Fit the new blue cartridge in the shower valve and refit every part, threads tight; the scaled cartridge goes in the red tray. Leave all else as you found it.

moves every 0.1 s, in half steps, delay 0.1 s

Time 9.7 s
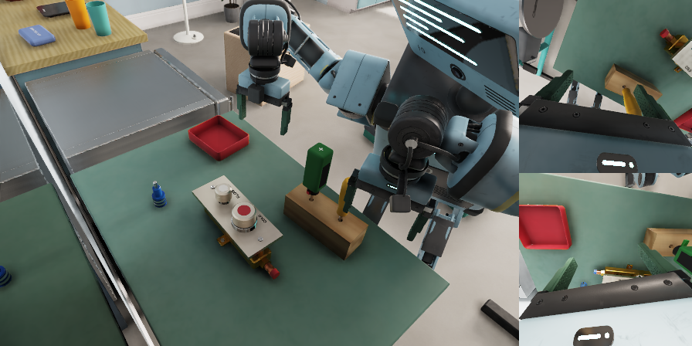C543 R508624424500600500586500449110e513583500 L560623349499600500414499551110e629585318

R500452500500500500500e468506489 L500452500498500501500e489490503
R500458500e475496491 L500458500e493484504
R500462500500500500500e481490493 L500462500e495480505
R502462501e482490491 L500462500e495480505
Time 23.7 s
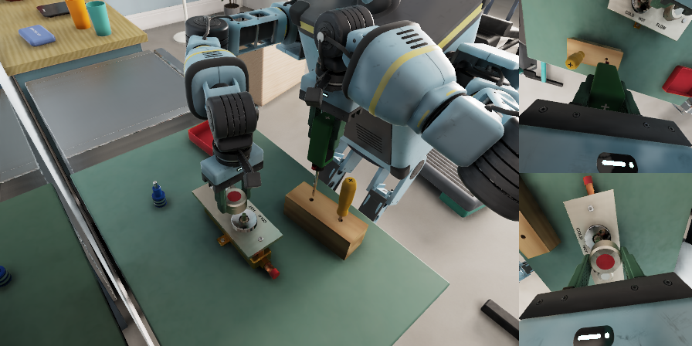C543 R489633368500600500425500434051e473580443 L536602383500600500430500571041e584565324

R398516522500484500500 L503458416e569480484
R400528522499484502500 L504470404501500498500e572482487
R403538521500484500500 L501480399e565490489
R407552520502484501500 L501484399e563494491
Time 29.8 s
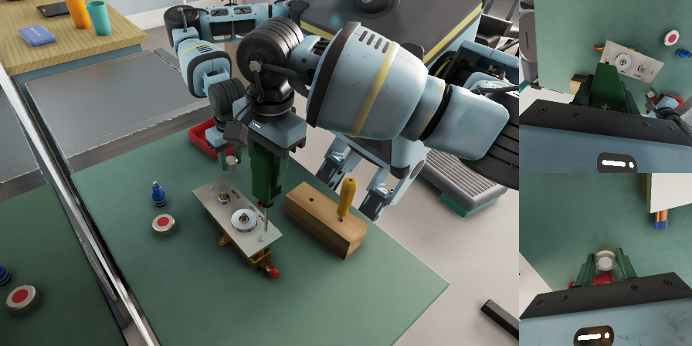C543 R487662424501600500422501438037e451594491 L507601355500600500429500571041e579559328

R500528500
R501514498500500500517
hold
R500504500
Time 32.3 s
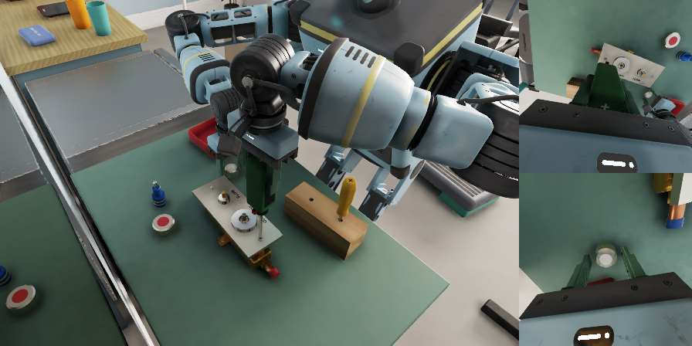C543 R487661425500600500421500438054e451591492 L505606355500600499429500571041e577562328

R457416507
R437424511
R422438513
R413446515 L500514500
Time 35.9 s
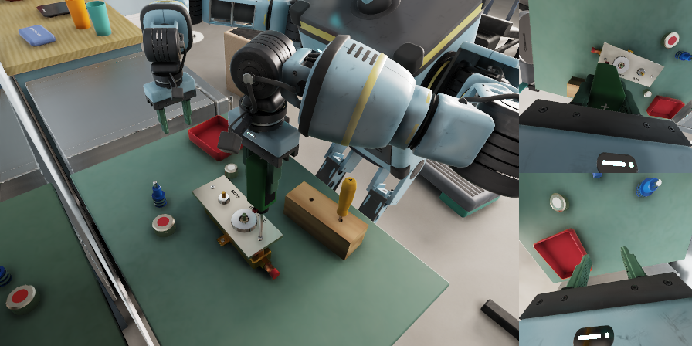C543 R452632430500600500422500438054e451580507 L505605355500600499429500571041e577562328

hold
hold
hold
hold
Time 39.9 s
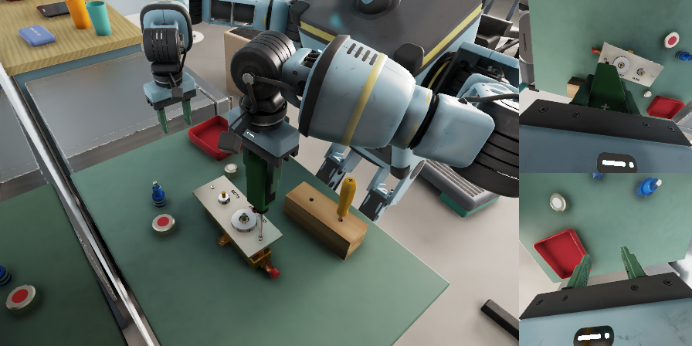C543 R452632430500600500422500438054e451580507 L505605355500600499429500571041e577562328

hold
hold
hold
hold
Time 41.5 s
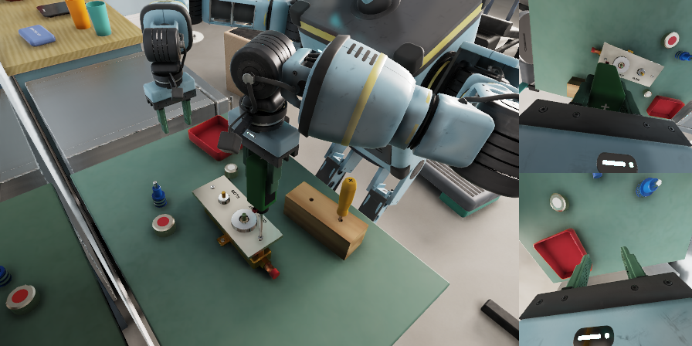C543 R452632430500600500422500438054e451580507 L505605355500600499429500571041e577562328

hold
hold
hold
hold
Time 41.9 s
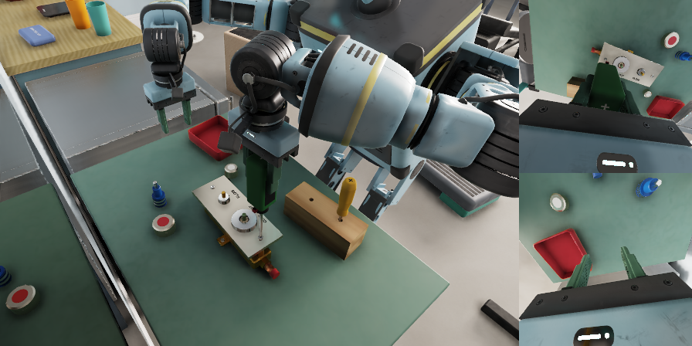C543 R452632430500600500422500438054e451580507 L505605355500600499429500571041e577562328

hold
hold
hold
hold
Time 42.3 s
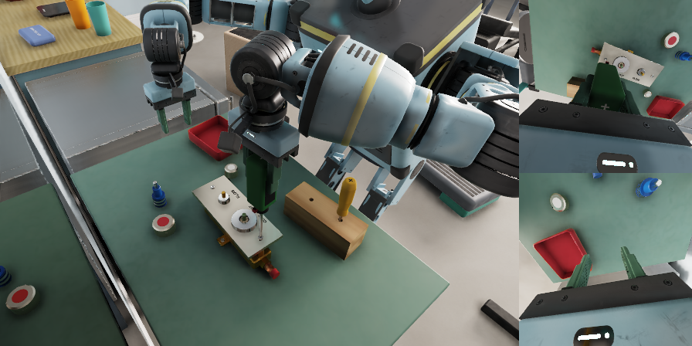C543 R452632430500600500422500438054e451580507 L505605355500600499429500571041e577562328

hold
hold
hold
hold
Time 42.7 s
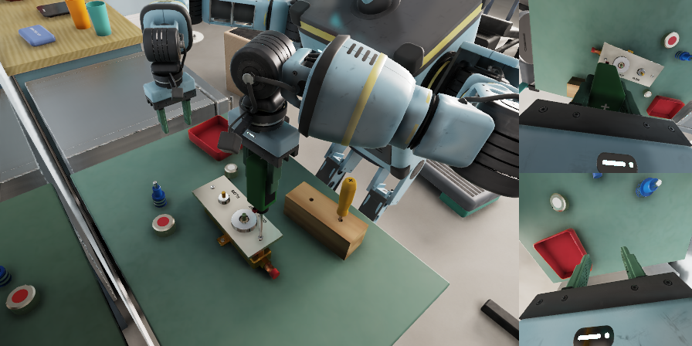C543 R452632430500600500422500438054e451580507 L505605355500600499429500571041e577562328

hold
hold
hold
hold
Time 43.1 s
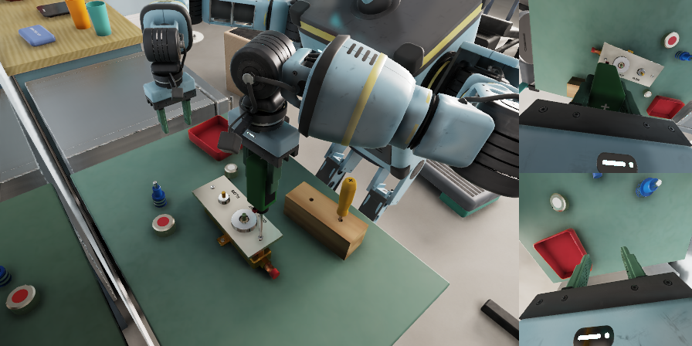C543 R452632430500600500422500438054e451580507 L505605355500600499429500571041e577562328

hold
hold
hold
hold
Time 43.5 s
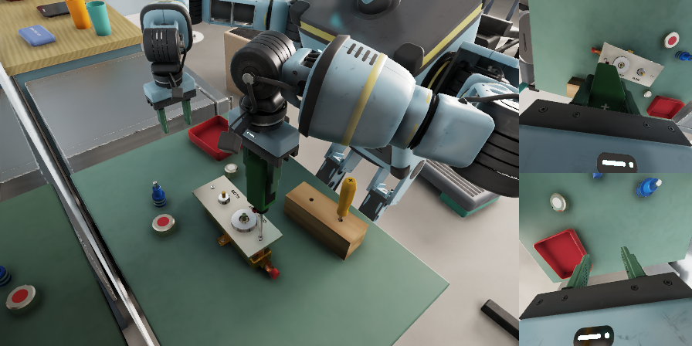C543 R452632430500600500422500438054e451580507 L505605355500600499429500571041e577562328

hold
hold
hold
hold
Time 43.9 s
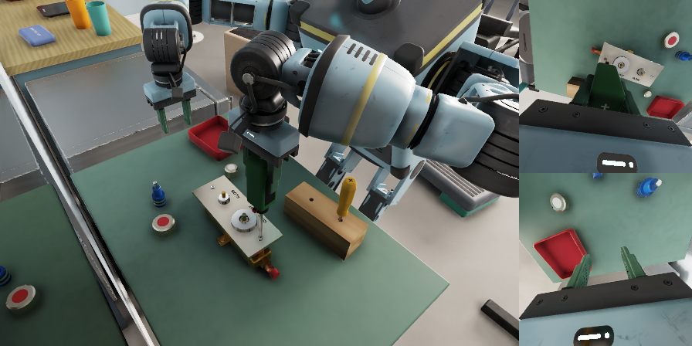C543 R452632430500600500422500438054e451580507 L505605355500600499429500571041e577562328

hold
hold
hold
hold
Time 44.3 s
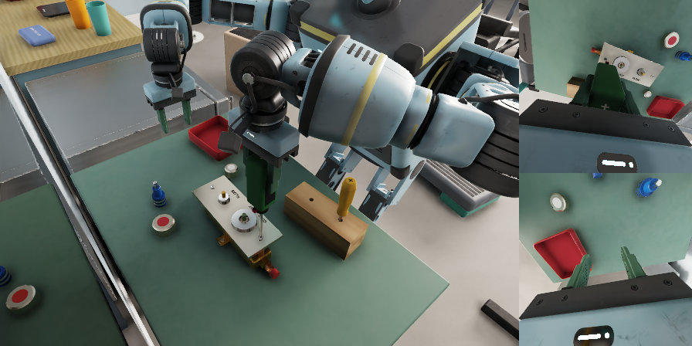C543 R452632430500600500422500438054e451580507 L505605355500600499429500571041e577562328

hold
hold
hold
hold
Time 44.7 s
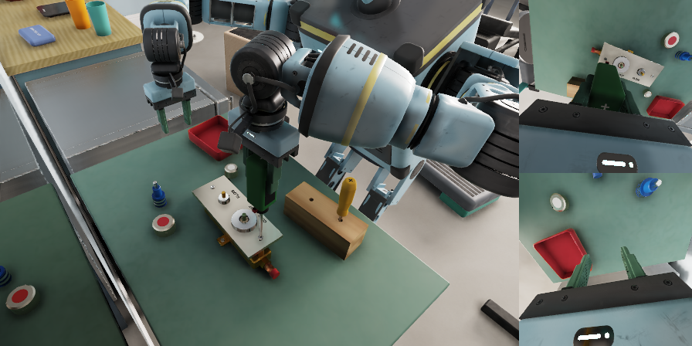C543 R452632430500600500422500438054e451580507 L505605355500600499429500571041e577562328

hold
hold
hold
hold
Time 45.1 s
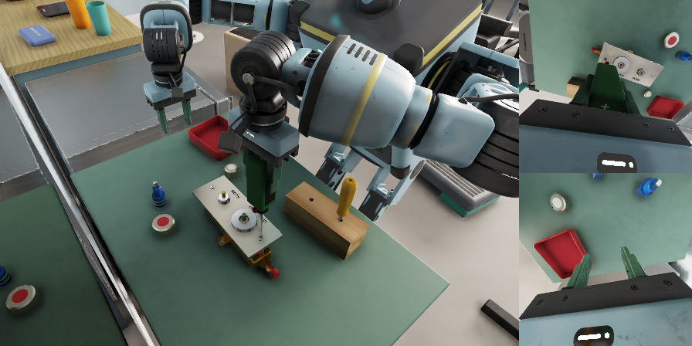C543 R452632430500600500422500438054e451580507 L505605355500600499429500571041e577562328

hold
hold
hold
hold
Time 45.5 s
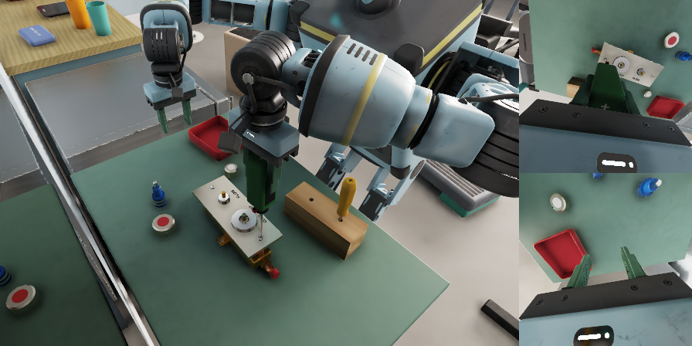C543 R452632430500600500422500438054e451580507 L505605355500600499429500571041e577562328

hold
hold
hold
hold
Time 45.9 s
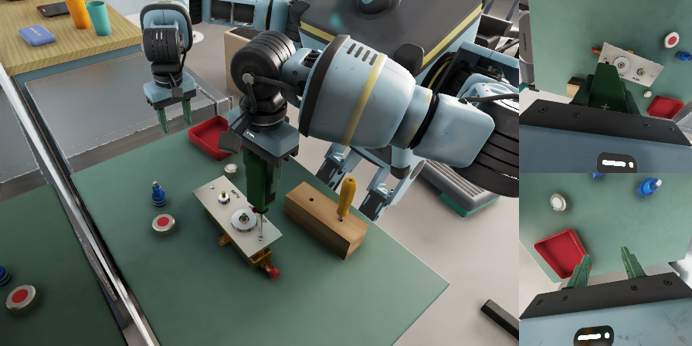C543 R452632430500600500422500438054e451580507 L505605355500600499429500571041e577562328

hold
hold
L500496500
L498474501
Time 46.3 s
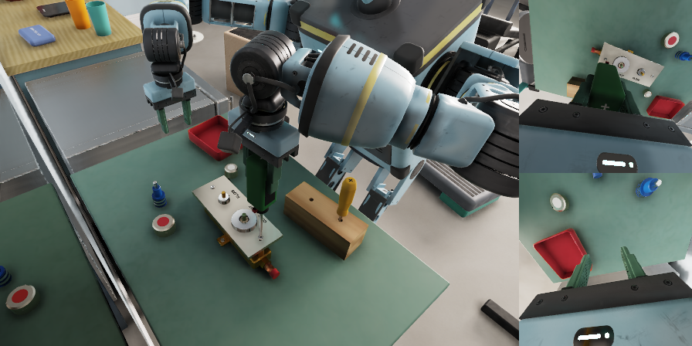C543 R452632430500600500422500438054e451580507 L505605355500600499429500571041e577562328

L487458515
L473458536e472472527
L454470560e449474542
L439482578e433478556
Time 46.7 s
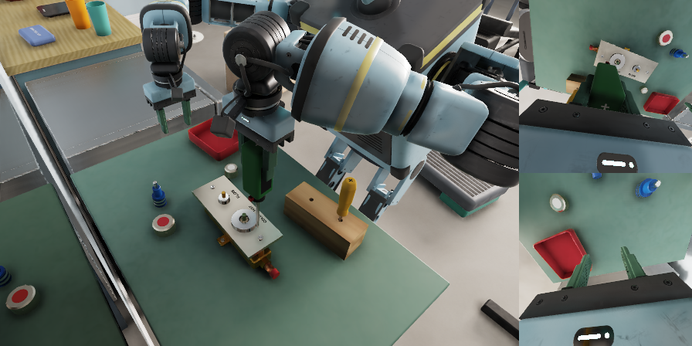C543 R452632430500600500422500438054e451580507 L501598360500600500429500571041e570557334

L430492586
L430498588
L432506587
L436510582
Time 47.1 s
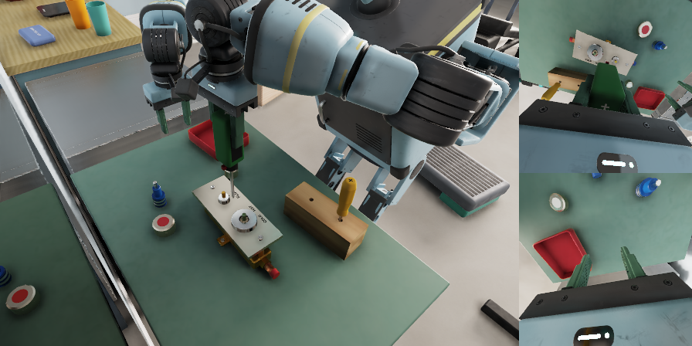C543 R452632430500600500422500438054e451580507 L488597377501600500429501571041e557555345

L449514565e452506561
L465518544e472504542
L484512520
hold
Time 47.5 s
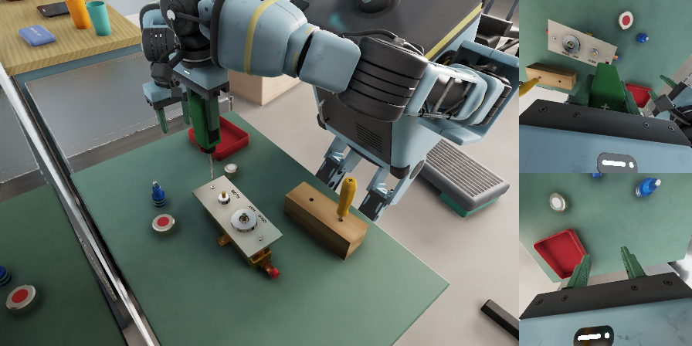C543 R452632430500600500422500438054e451580507 L476600392500600500430500571041e545557360

hold
hold
hold
hold
hold
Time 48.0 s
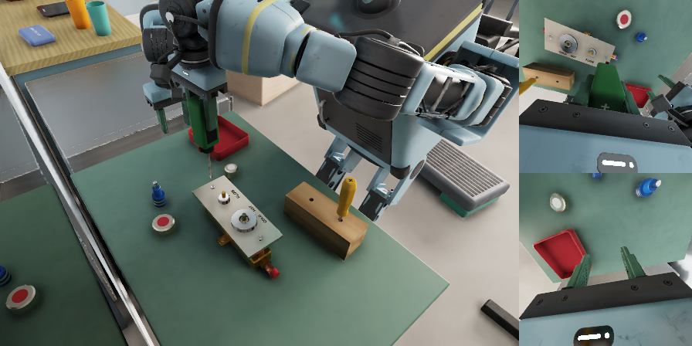C543 R452632430500600500422500438054e451580507 L476600392500600500429500571041e545557359

L500508500
L499518502
L499522502
L501518502
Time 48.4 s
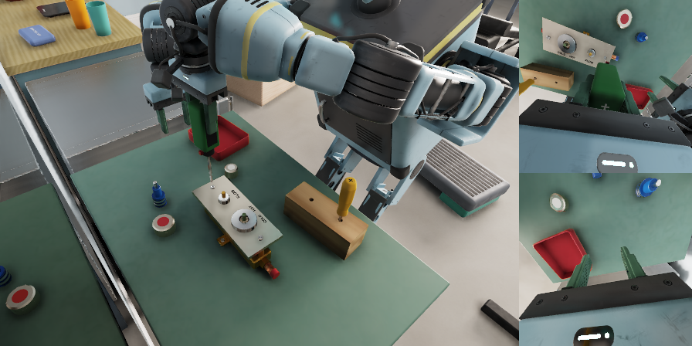C543 R452632430500600500422500438054e451580507 L476604392500600500429500571041e545559359

L502518501
L500518500
L500518500
L499518502
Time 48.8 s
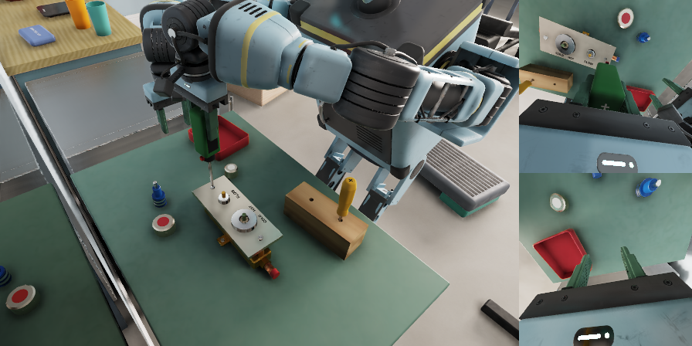C543 R452632430500600500422500438054e451580507 L476607392500600500429500571041e545560358

L499520502
hold
hold
hold
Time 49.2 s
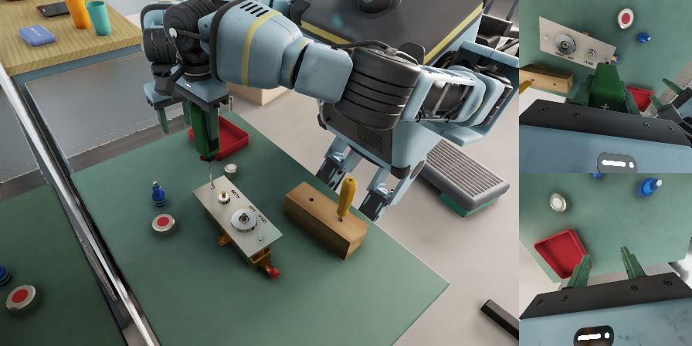C543 R452632430500600500422500438054e451580507 L476606392500600499429500571041e545560358

hold
hold
L498522499
hold
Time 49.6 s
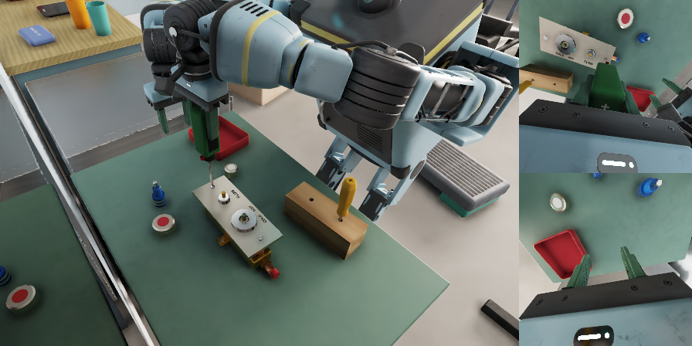C543 R452632430500600500422500438054e451580507 L476606392500600499429500571041e545560358

hold
L498522501
hold
L498522499
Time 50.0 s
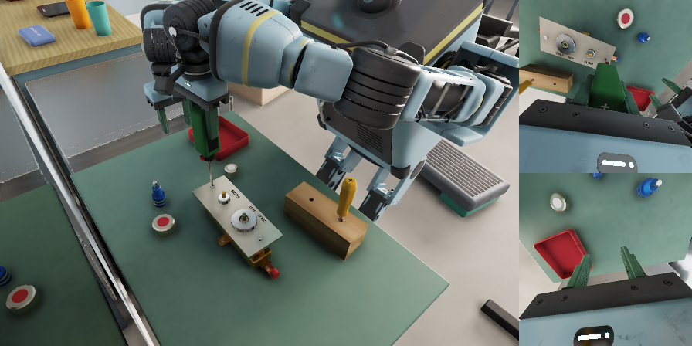C543 R452632430500600500422500438054e451580507 L476606392500600499429500571041e545560358

L498522499
hold
L498520501
hold
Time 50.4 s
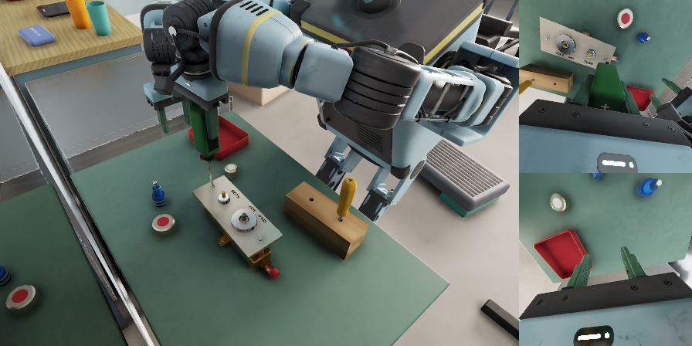C543 R452632430500600500422500438054e451580507 L476606392500600500429500571041e545560358

hold
L498520499
hold
hold
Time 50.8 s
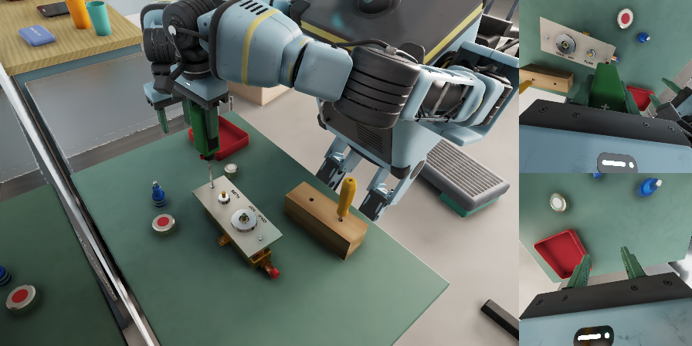C543 R452632430500600500422500438054e451580507 L476606392500600499429500571041e545560358

L498520501
L498520501
hold
hold
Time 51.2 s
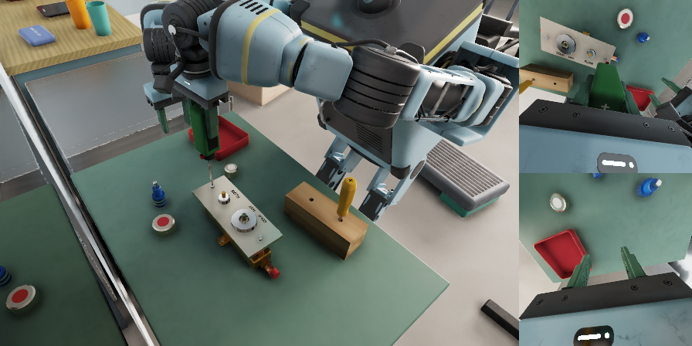C543 R452632430500600500422500438054e451580507 L476605392500600499429500571041e545560358

L498520499
L498518499
hold
hold
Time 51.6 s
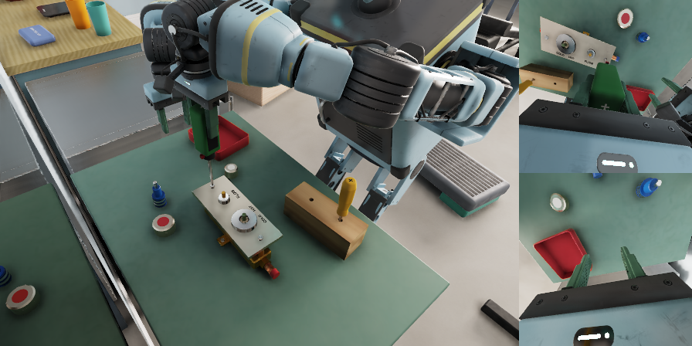C543 R452632430500600500422500438054e451580507 L476605392500600500429500571041e545560358

hold
hold
hold
hold
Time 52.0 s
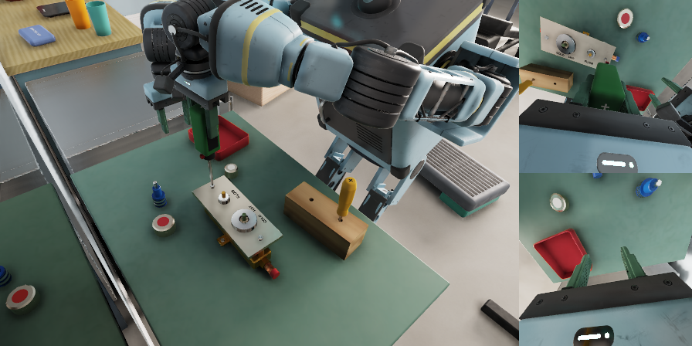C543 R452632430500600500422500438054e451580507 L476605392500600500429500571041e545560358

hold
hold
hold
hold
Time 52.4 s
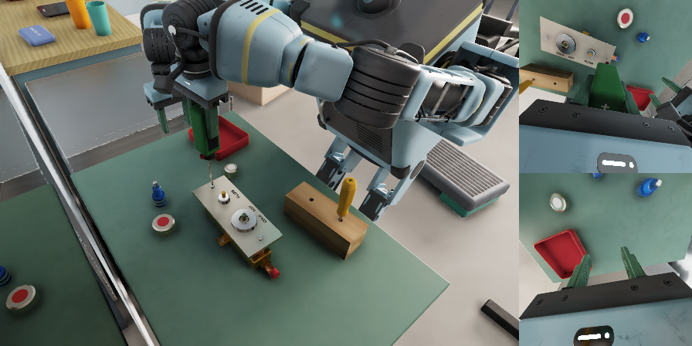C543 R452632430500600500422500438054e451580507 L476605392500600500429500571041e545560358

hold
hold
hold
hold
